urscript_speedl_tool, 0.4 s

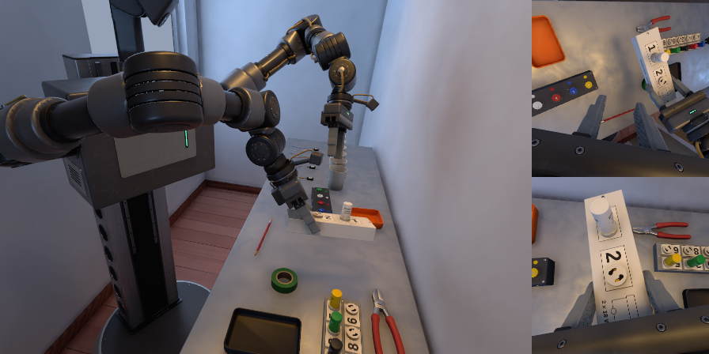R 127 399 572, 55 81 -18, 0 -21 -98, 60. L 200 290 738, -6 88 -46, -57 -41 -71, 40. Base. Camera 1340, 2 45 89, 100 -5 0

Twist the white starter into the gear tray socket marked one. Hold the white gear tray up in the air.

speedl(in_tool([-0.045, -0.072, 0.109, 0.14, 0.12, 0.56]), a=5) # right
rq_move(139) # right
speedl(in_tool([0.000, 0.000, -0.002, 0.01, 0.00, 0.01]), a=5) # left
rq_move(163) # left
set_base([0.000, 0.000, 0.000])
